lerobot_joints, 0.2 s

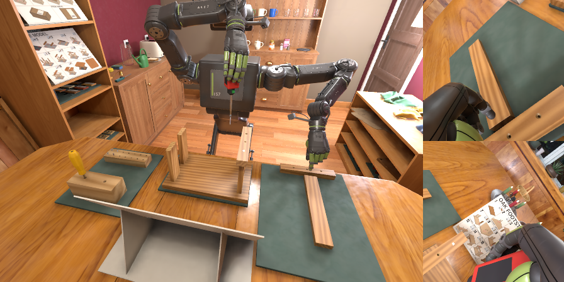R joints 138 8 -85 94 98 -89 67, 370 77 1197, 10 -13 -99, 94 35 5, 36, tips 6 20 124, 22 69 125, 5 73 126, -13 76 121, -27 83 110. L joints 67 109 -88 138 48 -45 49, 313 402 844, -1 6 -100, -100 -3 1, 32, tips 15 -14 124, 15 -80 125, 6 -43 74, -10 -40 66, -21 -39 59. Torso joints 348. Base. Camera 1055 164 1397, -81 -20 -56, -24 97 0
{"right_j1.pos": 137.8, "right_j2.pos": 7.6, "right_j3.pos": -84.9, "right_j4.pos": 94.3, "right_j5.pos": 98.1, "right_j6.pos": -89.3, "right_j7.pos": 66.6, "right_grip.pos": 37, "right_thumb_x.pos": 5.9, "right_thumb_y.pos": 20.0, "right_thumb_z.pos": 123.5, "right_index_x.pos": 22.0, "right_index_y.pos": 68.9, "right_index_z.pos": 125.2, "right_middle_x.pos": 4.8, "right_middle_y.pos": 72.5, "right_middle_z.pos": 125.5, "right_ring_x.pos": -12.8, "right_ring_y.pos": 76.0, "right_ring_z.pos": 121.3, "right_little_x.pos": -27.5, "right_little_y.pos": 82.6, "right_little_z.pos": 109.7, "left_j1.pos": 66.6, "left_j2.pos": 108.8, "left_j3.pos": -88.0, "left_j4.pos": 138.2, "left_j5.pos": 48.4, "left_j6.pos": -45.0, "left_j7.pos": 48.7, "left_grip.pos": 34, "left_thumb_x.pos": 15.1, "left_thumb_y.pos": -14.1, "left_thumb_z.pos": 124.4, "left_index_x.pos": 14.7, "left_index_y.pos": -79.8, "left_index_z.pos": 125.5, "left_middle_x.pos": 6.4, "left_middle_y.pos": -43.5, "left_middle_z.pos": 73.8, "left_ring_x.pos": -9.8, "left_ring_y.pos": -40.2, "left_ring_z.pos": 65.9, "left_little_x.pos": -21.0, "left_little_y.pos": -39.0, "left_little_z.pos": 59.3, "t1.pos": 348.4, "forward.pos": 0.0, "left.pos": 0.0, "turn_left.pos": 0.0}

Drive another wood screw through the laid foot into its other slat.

{"right_j1.pos": 137.1, "right_j2.pos": 0.7, "right_j3.pos": -84.4, "right_j4.pos": 88.4, "right_j5.pos": 97.0, "right_j6.pos": -86.8, "right_j7.pos": 64.8, "right_grip.pos": 21, "right_thumb_x.pos": 10.3, "right_thumb_y.pos": 52.1, "right_thumb_z.pos": 114.3, "right_index_x.pos": 21.0, "right_index_y.pos": 53.4, "right_index_z.pos": 120.3, "right_middle_x.pos": 5.0, "right_middle_y.pos": 63.0, "right_middle_z.pos": 122.4, "right_ring_x.pos": -12.2, "right_ring_y.pos": 72.2, "right_ring_z.pos": 120.5, "right_little_x.pos": -27.0, "right_little_y.pos": 82.6, "right_little_z.pos": 109.7, "left_j1.pos": 66.6, "left_j2.pos": 108.8, "left_j3.pos": -87.9, "left_j4.pos": 138.2, "left_j5.pos": 48.5, "left_j6.pos": -45.0, "left_j7.pos": 48.6, "left_grip.pos": 34, "left_thumb_x.pos": 14.7, "left_thumb_y.pos": -13.9, "left_thumb_z.pos": 124.4, "left_index_x.pos": 14.7, "left_index_y.pos": -79.6, "left_index_z.pos": 125.5, "left_middle_x.pos": 5.7, "left_middle_y.pos": -43.5, "left_middle_z.pos": 73.8, "left_ring_x.pos": -9.8, "left_ring_y.pos": -40.2, "left_ring_z.pos": 65.9, "left_little_x.pos": -20.7, "left_little_y.pos": -39.1, "left_little_z.pos": 59.5, "t1.pos": 348.0, "forward.pos": 0.0, "left.pos": 0.0, "turn_left.pos": 0.0}
